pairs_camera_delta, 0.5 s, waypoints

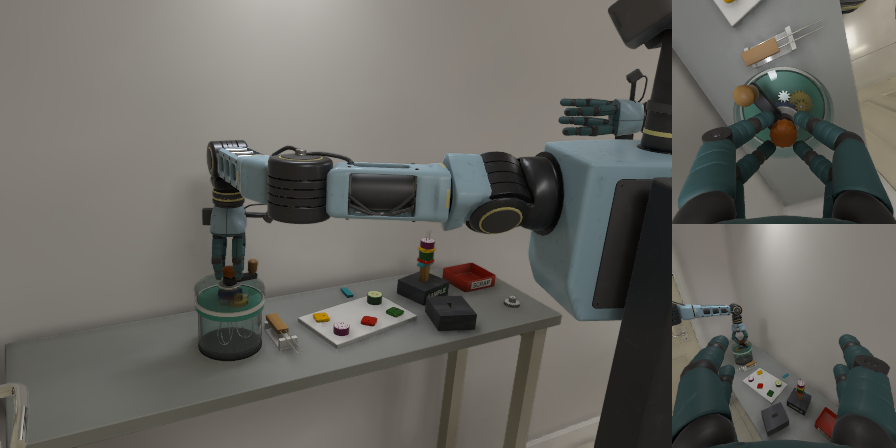R 464 -215 1218, -96 -6 27, 28 -32 91, 112, tips 19 -66 131, 19 66 131, -19 66 131, -19 -66 131. L -208 88 1191, -4 95 32, 6 33 -94, 19, tips 19 18 130, 19 -18 131, -19 -17 131, -19 18 131. Base. Camera 648, 5 -94 -33

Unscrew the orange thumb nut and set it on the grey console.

R: position x=+0 y=+0 z=+0 | L: position x=+0 y=-6 z=-2 rotation rx=-3.1 ry=+66.1 rz=+22.7 grip=+1 thumb thumb_x=-1 thumb_y=+1 thumb_z=+0 index index_x=+0 index_y=-1 index_z=+0 middle middle_x=+0 middle_y=-2 middle_z=+0 ring ring_x=+0 ring_y=-1 ring_z=+0
